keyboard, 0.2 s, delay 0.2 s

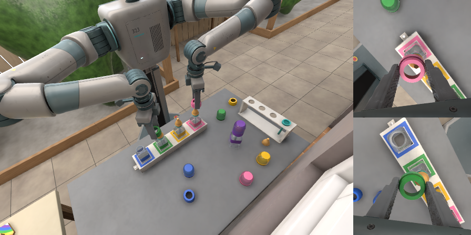R -151 554 395, 0 100 0, 8 0 100, 51. L 40 555 554, 0 100 1, 10 1 -100, 50. Base. Camera 760, -8 76 64, 99 10 0

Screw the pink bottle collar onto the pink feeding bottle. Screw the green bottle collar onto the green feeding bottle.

R> f1 w1 x5 L> x5
